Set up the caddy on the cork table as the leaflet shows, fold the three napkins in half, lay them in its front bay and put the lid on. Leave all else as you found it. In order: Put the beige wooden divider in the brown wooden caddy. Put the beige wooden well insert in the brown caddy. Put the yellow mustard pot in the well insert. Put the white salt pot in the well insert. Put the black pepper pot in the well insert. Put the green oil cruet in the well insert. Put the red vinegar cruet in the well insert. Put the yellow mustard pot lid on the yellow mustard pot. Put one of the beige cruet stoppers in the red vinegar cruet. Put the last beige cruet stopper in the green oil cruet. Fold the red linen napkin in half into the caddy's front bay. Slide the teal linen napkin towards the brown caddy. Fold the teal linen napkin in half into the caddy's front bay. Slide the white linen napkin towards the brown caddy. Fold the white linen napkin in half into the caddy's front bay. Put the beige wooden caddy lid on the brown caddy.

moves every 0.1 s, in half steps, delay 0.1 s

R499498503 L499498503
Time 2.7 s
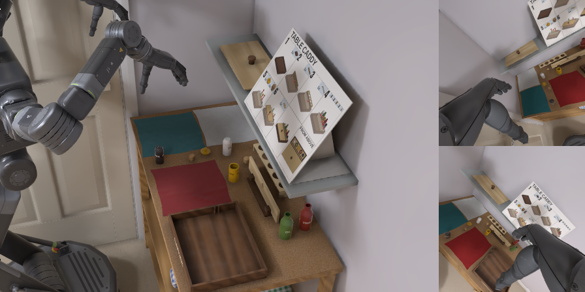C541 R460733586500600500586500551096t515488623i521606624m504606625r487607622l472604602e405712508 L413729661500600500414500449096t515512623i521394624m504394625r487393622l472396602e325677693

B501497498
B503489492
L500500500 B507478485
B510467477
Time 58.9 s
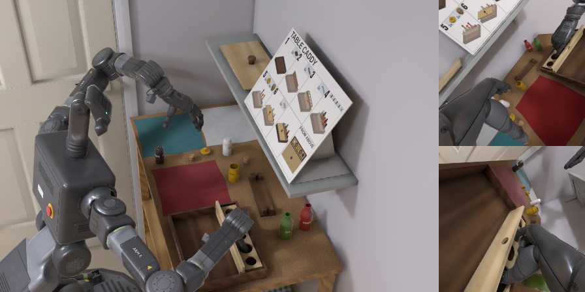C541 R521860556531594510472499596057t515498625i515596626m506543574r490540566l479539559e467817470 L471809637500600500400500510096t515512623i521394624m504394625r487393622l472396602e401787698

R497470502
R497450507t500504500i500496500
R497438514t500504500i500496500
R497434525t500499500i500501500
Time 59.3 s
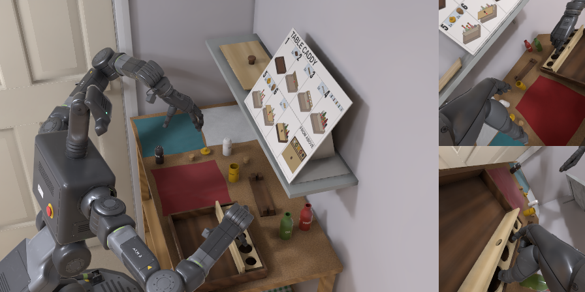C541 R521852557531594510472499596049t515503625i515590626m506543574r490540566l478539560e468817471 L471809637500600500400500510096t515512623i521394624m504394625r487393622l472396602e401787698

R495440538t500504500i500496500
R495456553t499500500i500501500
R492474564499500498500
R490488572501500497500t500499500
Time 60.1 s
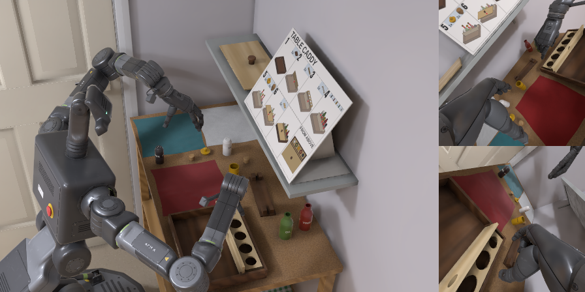C541 R518843581533594510472499596048t515503625i515591626m506543574r490540566l478539560e484819486 L471809637500600500400500510096t515512623i521394624m504394625r487393622l472396602e401787698

R490494575500500496500
R488494576
R488496576502500496500
R488496576
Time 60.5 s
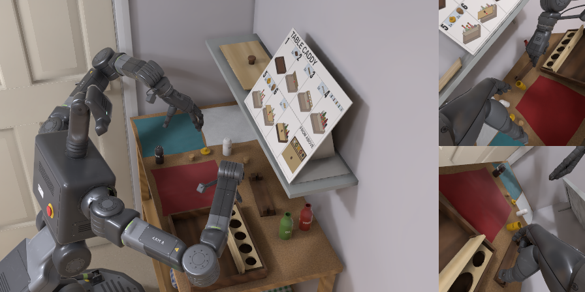C541 R517843596535593510472500596048t515503625i515591626m506543574r490540566l478539560e492819497 L471809637500600500400500510096t515512623i521394624m504394625r487393622l472396602e401787698

R490496575502500496500
R490494575
R490494575500500496500e527492566
R488496576500500496500e524490570
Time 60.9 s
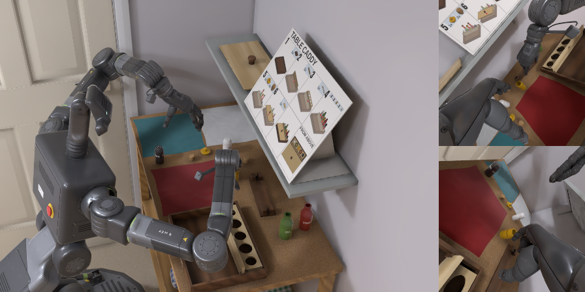C541 R515842610537592511472500596048t515503625i515591626m506543574r490540566l478539560e497818509 L471809637500600500400500510096t515512623i521394624m504394625r487393622l472396602e401787698

R490496575501500494500e519492566
R491502574502500499500
R495508571
R497520568499500503500
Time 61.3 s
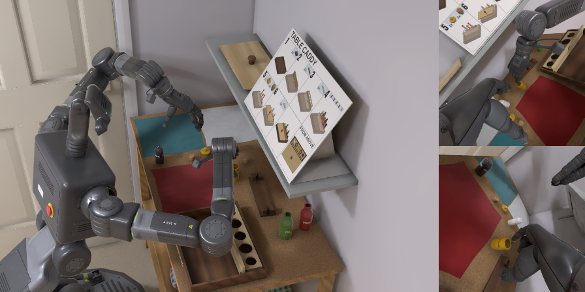C541 R514843625538592511472500596049t515503625i515591626m506543574r490540566l478539560e501817523 L471809637500600500400500510096t515512623i521394624m504394625r487393622l472396602e401786698

R501524563498500504500
R506534548
R511542529501500502500
R511542510
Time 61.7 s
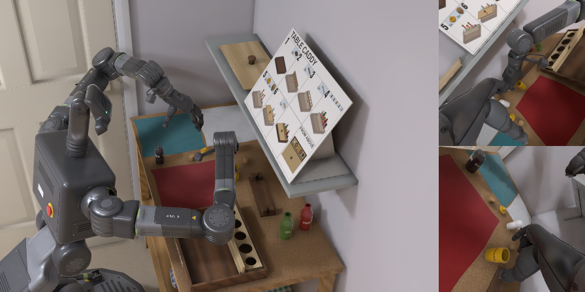C541 R515850635536593510472501596049t515503625i515591626m506543574r490540566l478539560e502820532 L471810637500600500400500510096t515512623i521394624m504394625r487393622l472396602e401786698

R508532502
R504518500
hold
hold
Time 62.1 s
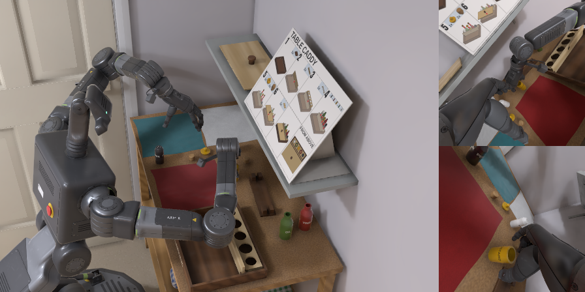C541 R517855635536593510472500596049t515503625i515591626m506543574r490540566l478539560e502823532 L471809637500600500400500510096t515512623i521394624m504394625r487393622l472396602e401786698

hold
R500498500t500503500i500497500
Rt500504500i500496500
hold
R498498501t500503500i500496500
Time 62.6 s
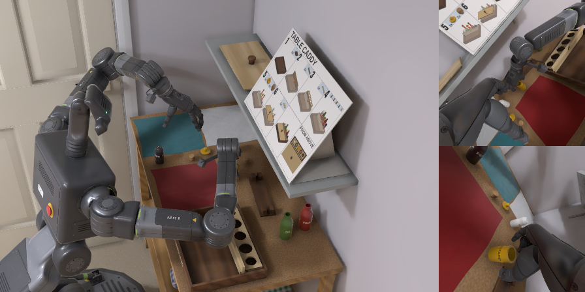C541 R517855635536593510472500596043t515507625i515587626m506543574r490540566l478539560e502823532 L471809637500600500400500510096t515512623i521394624m504394625r487393622l472396602e401786698

Rt500503500i500496500
Rt500503500i500496500
Rt500503500i500496500
Rt500503500i500496500
Rt500503500i500496500
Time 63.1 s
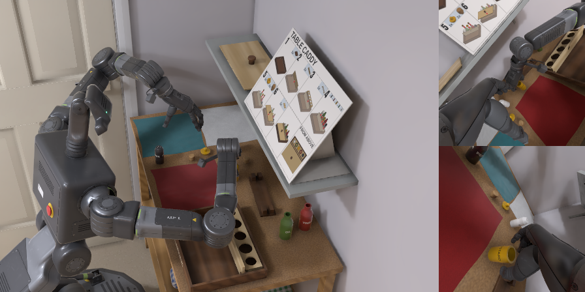C541 R517855635536593510472500596038t515510625i515583626m506543574r490540566l478539560e502823532 L471809637500600500400500510096t515512623i521394624m504394625r487393622l472396602e401786698

Rt500503500i500495500
Rt500503500i500495500
Rt500504500i500494500
Rt500504500i500494500
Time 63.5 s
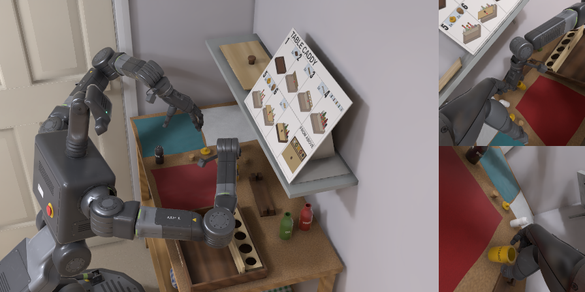C541 R517855635536593510472500596031t515514625i515576626m506543574r490540566l478539560e502823532 L471809637500600500400500510096t515512623i521394624m504394625r487393622l472396602e401786698

Rt500504500i499494500
Rt500504500i499494500
Rt500505500i500494500
Rt500505500i500493500
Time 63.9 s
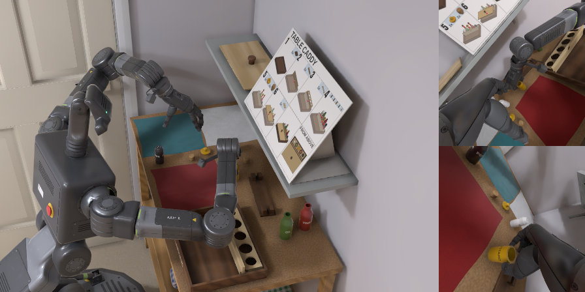C541 R517855635536593510472500596023t515518625i515569626m506543574r490540566l478539560e502823532 L471809637500600500400500510096t515512623i521394624m504394625r487393622l472396602e401786698

Rt500503500i501495499
Rt501511498i502488497m500500498r500500498l501501498
Rt502519496i503482494m500500497r500500497
Rt502522494i503480493m500500497l501500497
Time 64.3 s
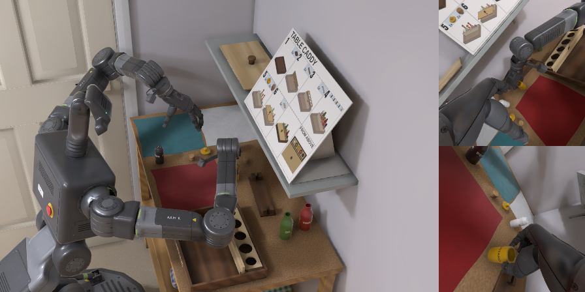C541 R517855635536593510472500596020t515520625i516566626m506543573r490540565l479539559e502823532 L471809637500600500400500510096t515512623i521394624m504394625r487393622l472396602e401786698

Rt502523494i503479493m500500497r500500497l500500497
Rm500500497r500500497
Rm500500497r500500497l500500498
Ri502479493m500500497r500500497l501501498
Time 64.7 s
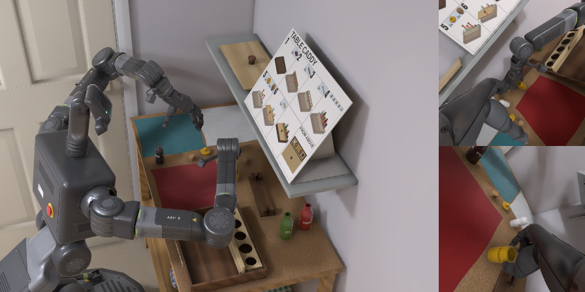C541 R517855635536593510472500596019t515521624i516566626m506544569r490540561l479540555e502823532 L471809637500600500400500510096t515512623i521394624m504394625r487393622l472396602e401786698

R497490499
R497476499t503522495m500500497r500501497l500501498
R498458497
R495446489m500500497l500500498e502470496
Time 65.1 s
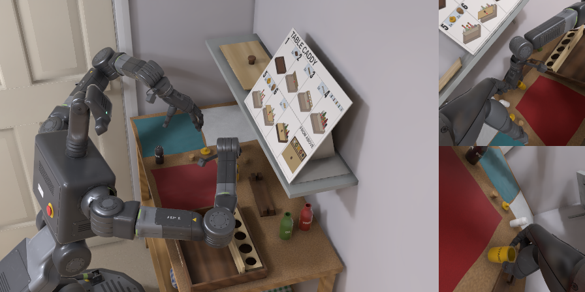C541 R517853635536593510472500596019t515520624i515566625m506544566r491540559l479541553e502823532 L471810637500600500400500510096t515512623i521394624m504394625r487393622l472396602e401786698

R496442474m500501498r499501499l500501498
R496446455
R495454442
R493458436m500501499r500501499
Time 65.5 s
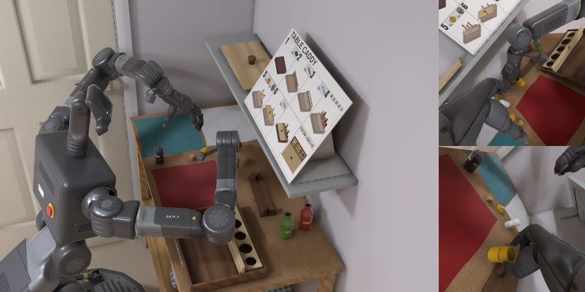C541 R517844631536593511472500596020t515520625i515566625m506544563r490541557l478542551e502817529 L471809637500600500400500510096t515512623i521394624m504394625r487393622l472396602e401787698

R495462435
R497470434
R497480431
R501490429
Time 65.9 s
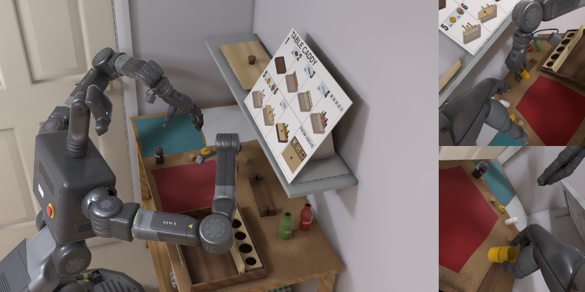C541 R516836616536593511472500596020t515520625i515566625m506545563r490542556l478542551e499816515 L471809637500600500400500510096t515512623i521394624m504394625r487393622l472396602e401787698

R501494426
R503498425e474500436
R501496426
R501498426
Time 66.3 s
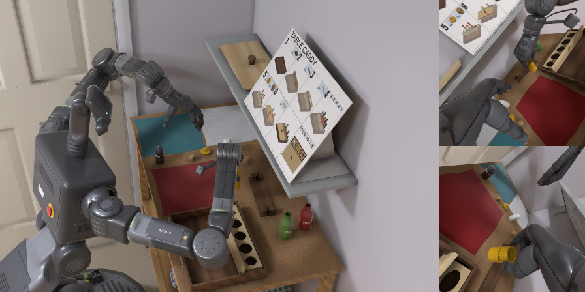C541 R517836602536593511472500596020t515520625i515566625m506545563r490542556l478542551e494816502 L471809637500600500400500510096t515512623i521394624m504394625r487393622l472396602e401787698

R501498426
R502498428
R502496428
R501496426498500501500
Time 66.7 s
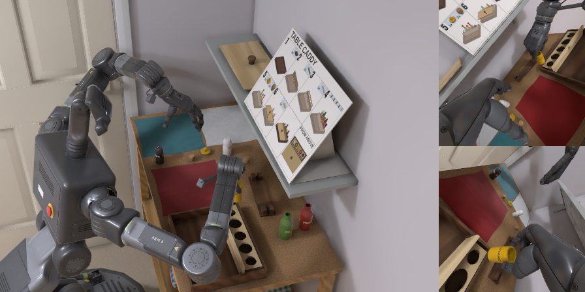C541 R518836588536593511472500596020t515520625i515566625m506545563r490542556l478542551e488817490 L471810637500600500400500510096t515512623i521394624m504394625r487393622l472396602e401787698

R500496425
R500498427
R502500428
R502504431
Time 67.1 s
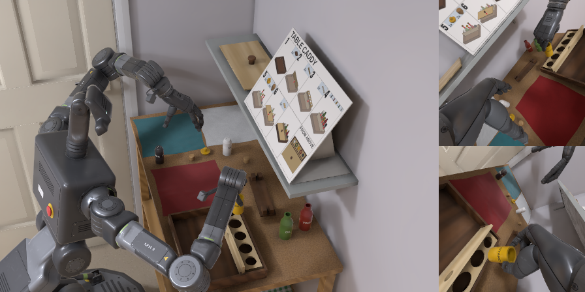C541 R519836573536593510472500596020t515520625i515566625m506545563r490542556l478542551e479817480 L471809637500600500400500510096t515512623i521394624m504394625r487393622l472396602e401787698

R502512435
R501524445
R501528457
R502524468
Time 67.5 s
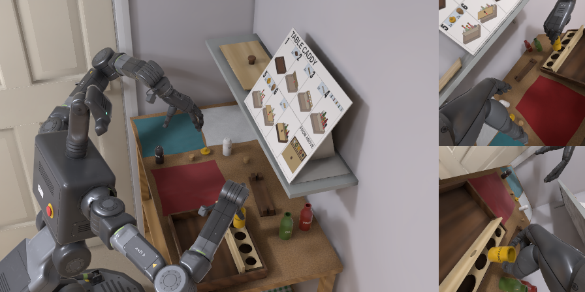C541 R519839561535593510472500596020t515520625i515566625m506545563r490542556l478542551e471817472 L471809637500600500400500510096t515512623i521394624m504394625r487393622l472396602e401787698

R500514481
R499506491
hold
hold
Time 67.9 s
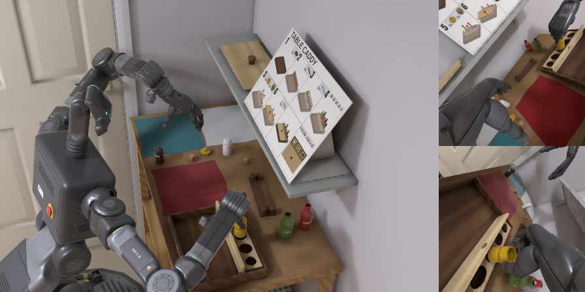C541 R520842558535593510472500596020t515520625i515566625m506545563r490542556l478542551e469816471 L471809637500600500400500510096t515512623i521394624m504394625r487393622l472396602e401787698

hold
hold
hold
R497496502
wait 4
R498500501501500497500
R498504501
R498506501
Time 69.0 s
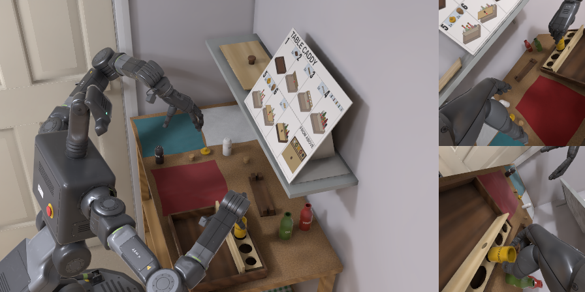C541 R520843558536593510472500596020t515520625i515566625m506545563r490542556l478542551e468816471 L471809637500600500400500510096t515512623i521394624m504394625r487393622l472396602e401787698

R497504502t503523494i503480494r500501500
R497506502
R497506502
R497508499
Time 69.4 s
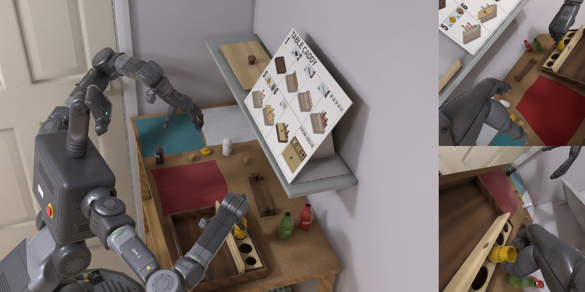C541 R520844558536593510472500596020t516521624i515566626m506545563r490543556l478542551e468816470 L471809637500600500400500510096t515512623i521394624m504394625r487393622l472396602e401787698

R497508499
R497510499
R498510501
R498510501
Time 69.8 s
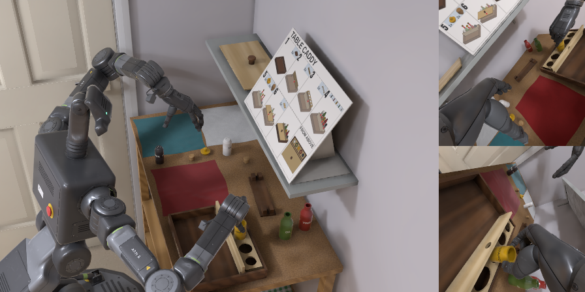C541 R520847558536593510472500596020t516521624i515567626m506545563r490543556l478542551e468816470 L471809637500600500400500510096t515512623i521394624m504394625r487393622l472396602e401787698

R498510501
R496510500
R496510500
R497510499
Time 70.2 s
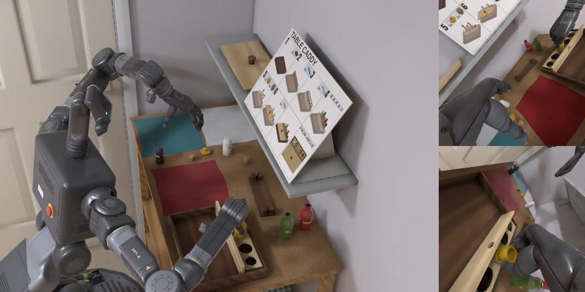C541 R520850558536593510472500596020t516521624i515567626m506545563r490543556l478542551e467816470 L471809637500600500400500510096t515512623i521394624m504394625r487393622l472396602e401787698

R498508501
R498508501
R497506502
R497506499
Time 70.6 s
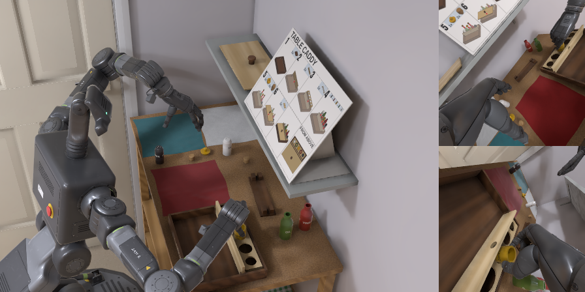C541 R520852558536593510472500596020t516521624i515567626m506545563r490543556l478542551e467817470 L471809637500600500400500510096t515512623i521394624m504394625r487393622l472396602e401787698

R497504499
R498502501
R497502502
R497502502
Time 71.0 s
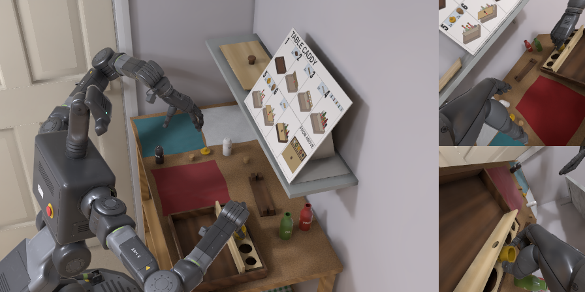C541 R520853558536593511472500596020t516521624i515566626m506545563r490543556l478542551e467817469 L471809637500600500400500510096t515512623i521394624m504394625r487393622l472396602e401787698

R498496501
R498496501
hold
hold
hold
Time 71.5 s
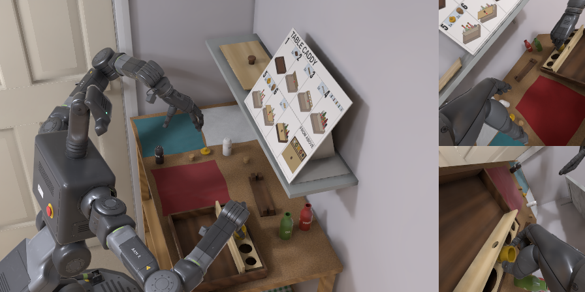C541 R520853558536593510472500596020t516521624i515566626m506545563r490543556l478542551e467817470 L471809637500600500400500510096t515512623i521394624m504394625r487393622l472396602e401787698

hold
Rt501521495
R497498499t501510498i502490497
Rt501500500i500501500
Rt500499500
Rt500499500i500501500
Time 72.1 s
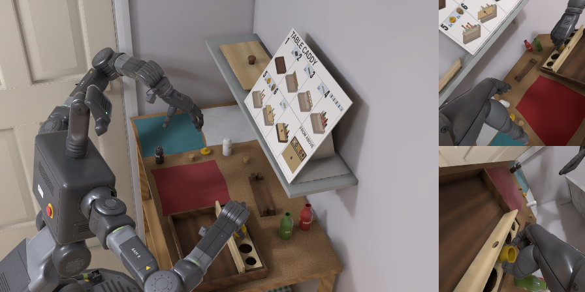C541 R520853558536593510472500596022t516519624i515568626m506545563r490543556l478542551e467817469 L471809637500600500400500510096t515512623i521394624m504394625r487393622l472396602e401787698

Rt500498500i500502500
Rt500497500i500503500
Rt500492500i500511500m500499505r500500503l500499501
Rt500490500i500513500m500499506r500500504l501498505
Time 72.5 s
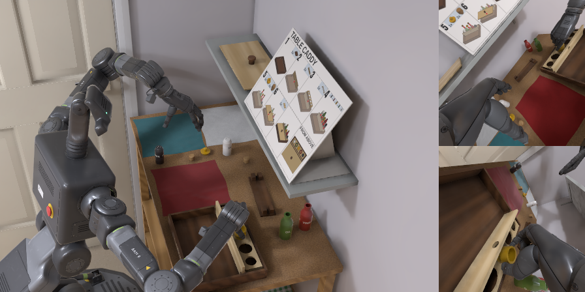C541 R520853558536593510472500596028t515515624i515573626m506545564r490543557l478541551e467817469 L471809637500600500400500510096t515512623i521394624m504394625r487393622l472396602e401787698

Rt499494500m500500506r500496505l500499504
Rt499499500m500500506r500498505l500499503
Rt500501500m500499505r500500503l501498503
Rm500499504r500501503l501498503
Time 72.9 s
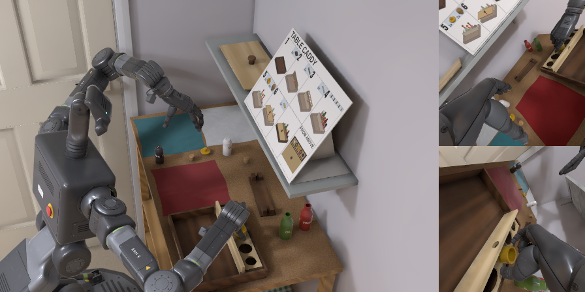C541 R520853558536593510472500596038t515510624i515583626m506544572r490541563l479539556e467817469 L471809637500600500400500510096t515512623i521394624m504394625r487393622l472396602e401787698

Rr500500502
Rm500500501
Rr500499501l500501501
Rr500499501
hold
R498492501t500498500i500503500l500500501 L497494499
R497474502l500500501 L497482499500500496500
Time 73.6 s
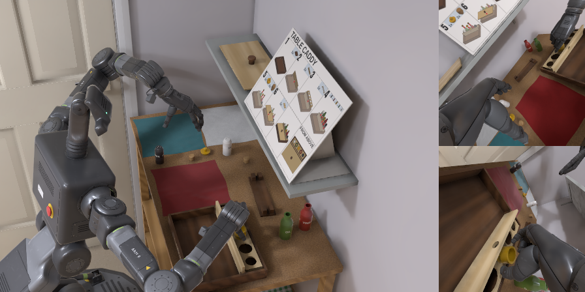C541 R520853558536593510472500596038t515510625i515584626m506543574r490540566l479539559e467817469 L471809637500600500400500510096t515512623i521394624m504394625r487393622l472396602e401787698

R497456507 L498466497499500494500
R494448528 L499450494498500489500
R492450552 L499438491499500487500
R489464577501500497500 L499432491499500487500
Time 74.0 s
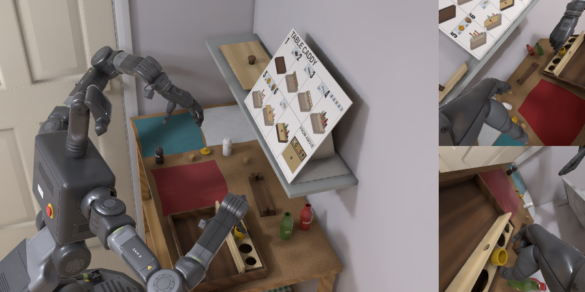C541 R519844563536593511472500596041t515509624i515586626m506543574r490540566l479539560e471817473 L472801635506600500401506510096t515512623i521394624m504394625r487393622l472396602e400784697

R489476592 L499432491499500487500
R487486600 L499430491499502487500
R484490599 L499432491499502487500
R484494599501502497500e557506568 L499432491498500485500
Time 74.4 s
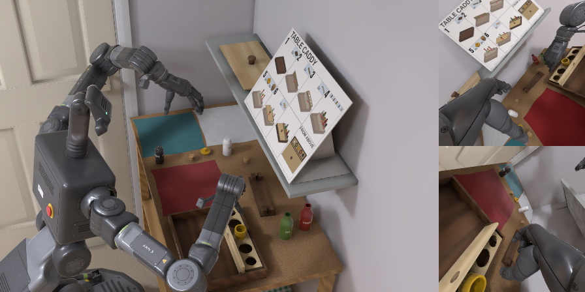C541 R518841578537592511472500596041t515509624i515586626m506543574r490540566l479539560e481819482 L473790634513599499401513510096t515512623i521394624m504394625r487393622l472396602e400780695

R484496599e554498575 L498432489498500485500
R484498599502500496500 L498436489499500487500
R484498599 L497444492498500489500
R484500599 L500460496499500491500
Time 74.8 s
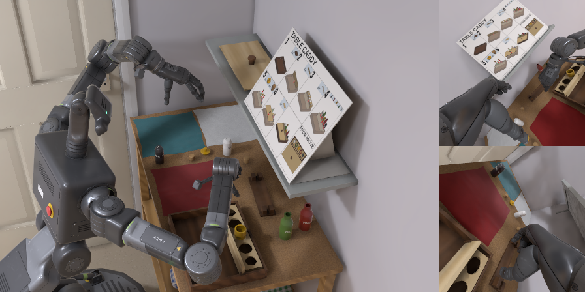C541 R515841598539592511473500596041t515509624i515586626m506543574r490540566l479539560e491820496 L473777632522597498403522510096t515512623i521394624m504394625r487393622l472396602e399775692

R484498599501500497500 L499470498
R482498600 L497482499
R484498599 L496492500499500498500
R482500600501500497500
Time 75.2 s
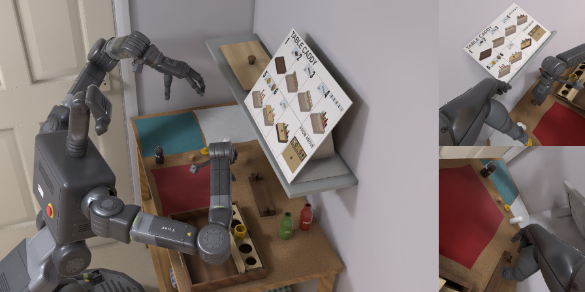C541 R512841619539591511473500596041t515509624i515586626m506543574r490540566l479539560e500820518 L474772631525597498404526510096t515512623i521394624m504394625r487393622l472396602e399773691

R484500599e516492594 L497500499
R484498599502500496500e510490592 L497498499
R486496598e505490591
R483498598502500496500
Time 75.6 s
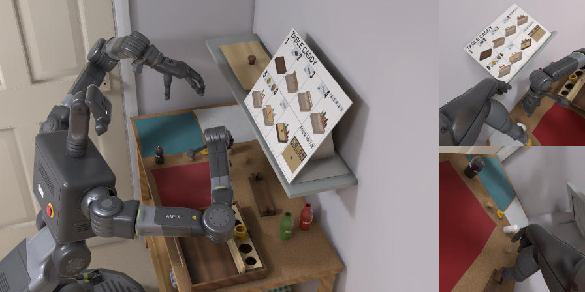C541 R509842639541591511473500596041t515509624i515586626m506543574r490540566l479539560e502818537 L474772631526597497404526510096t515512623i521394624m504394625r487393622l472396602e399773691

R484498599
R487502597
R495506598
R502514595500500500500
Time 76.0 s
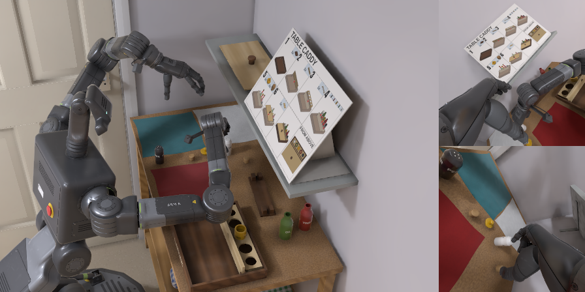C541 R507842658542590511473500596041t515509624i515586626m506543574r490540566l479539560e500818555 L473772631526597497404526510096t515512623i521394624m504394625r487393622l472396602e399773691

R507522587501500502500
R514540560
R516552530
R515550509e497524507
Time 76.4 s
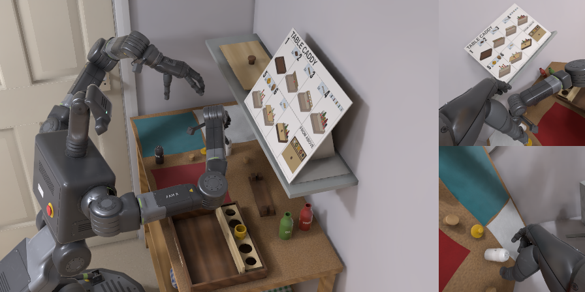C541 R509850671541591511473500596041t515509624i515586626m506543574r490540566l479539560e496821567 L473772632526597497404526510096t515512623i521394624m504394625r487393622l472396602e399773691

R511536503e498514501
R504518500
hold
hold
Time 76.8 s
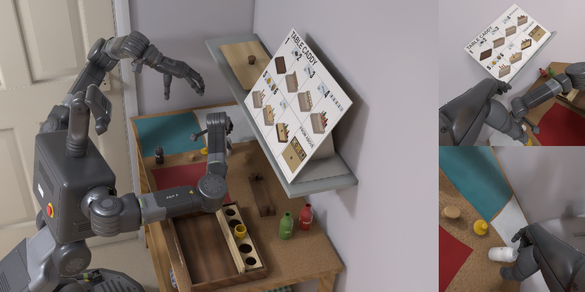C541 R511855672541591512473500596041t515509624i515586626m506543574r490540566l479539560e496822567 L473772631526597497404526510096t515512623i521394624m504394625r487393622l472396602e399773691

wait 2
R500498496
hold
R500498496
hold
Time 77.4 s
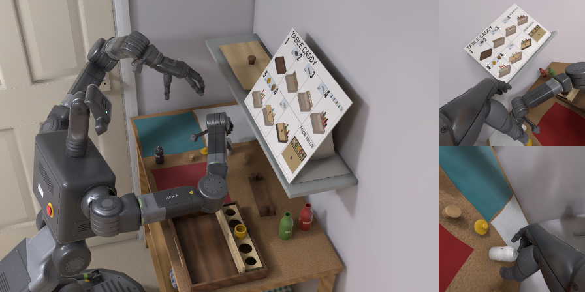C541 R511855672541591512473500596041t515508624i515586626m506543574r490540566l479539560e496822567 L473772631526597497404526510096t515512623i521394624m504394625r487393622l472396602e399773691

hold
Ri500502500
Rt500505500i500497500
Ri500498500
hold
Rt500503500i500497500
Rt500503500
Rt500503500i500497500
